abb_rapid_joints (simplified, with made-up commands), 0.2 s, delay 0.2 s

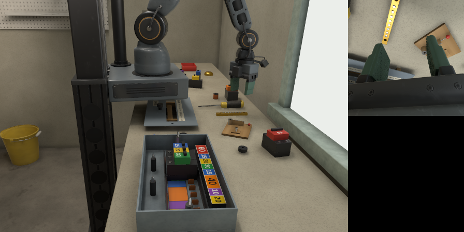R joints 15 28 128 -1 24 -41, 394 -88 119, -1 -1 -100, 45 -89 0, 58. Torso joints 577. Base. Camera -51 -1037 404, 17 91 -37, 98 -18 1
MoveAbsJ [14.6,27.8,128.4,-1.1,24.0,-40.5], v10, fine, tool0;
g_MoveTo 58.4;
Set_torso [576.7];
Set_base [0.0,0.0,0.0];

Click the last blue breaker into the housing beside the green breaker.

MoveAbsJ [-5.3,30.4,123.1,0.1,26.7,-48.8], v400, fine, tool0;
